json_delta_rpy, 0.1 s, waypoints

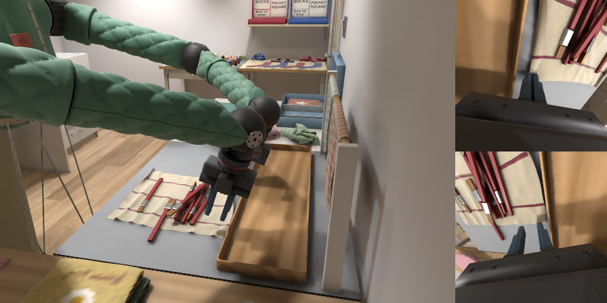R 764 -364 60, -29 4 -96, 95 -10 -30, 25. L 790 -115 27, -34 3 -94, -94 10 34, 2. Base. Camera 875 -1063 494, -11 92 -38, 99 12 -1

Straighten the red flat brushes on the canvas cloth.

{"right": {"position": {"x": -33.3, "y": 26.3, "z": 10.0}, "rotation": {"roll": -0.5, "pitch": -3.6, "yaw": 0.3}, "grip": 0.38}, "left": {"position": {"x": -0.7, "y": 0.8, "z": 1.0}, "rotation": {"roll": 0.2, "pitch": -1.0, "yaw": 0.0}, "grip": 0.05}, "base": {"forward": 0.4, "left": 0.2, "turn_left": 0.0}}
